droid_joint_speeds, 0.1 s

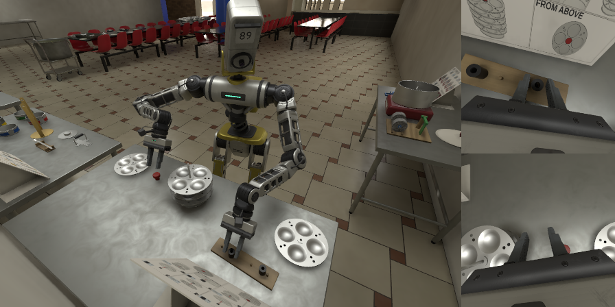R joints 50 62 -54 129 -134 85 62, 450 -249 156, 55 -4 -83, -7 -100 0, 39. L joints 46 22 -43 71 -151 63 23, 647 178 40, 60 -8 -80, -14 -99 0, 33. Torso joints 416. Base. Camera 1003 310 740, -75 -28 -60, -34 94 -1

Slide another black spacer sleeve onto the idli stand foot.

[0.00, 0.00, 0.00, 0.00, 0.00, 0.00, 0.00, 0.64, 0.00, 0.00, 0.00, -0.01, 0.00, -0.01, 0.00, 1.00, 0.000, 0.000, 0.000, 0.00]
